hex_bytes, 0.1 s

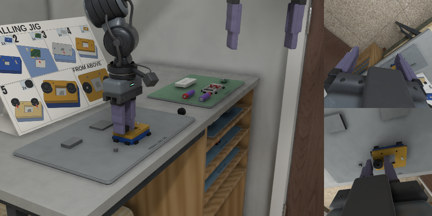R -91 334 838, 0 100 0, 48 0 88, 31. L 171 97 638, -2 100 1, -99 -1 -14, 94. Camera 382, 0 32 95, 100 0 0

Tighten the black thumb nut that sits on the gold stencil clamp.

800800800800800800B57800800800800800800000
